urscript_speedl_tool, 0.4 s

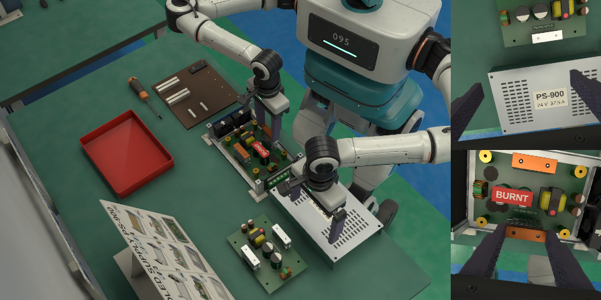R 30 1178 905, 0 100 0, -57 0 82, 59. L 123 1100 576, 0 100 0, -56 0 83, 128. Base. Camera 1267, -6 81 58, 100 8 0

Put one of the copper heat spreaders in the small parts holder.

speedl(in_tool([0.019, 0.185, -0.030, 0.00, 0.00, 0.02]), a=5) # right
rq_move(157) # right
speedl(in_tool([0.000, 0.000, 0.000, 0.00, 0.00, 0.00]), a=5) # left
rq_move(0) # left
set_base([0.000, 0.000, 0.000])
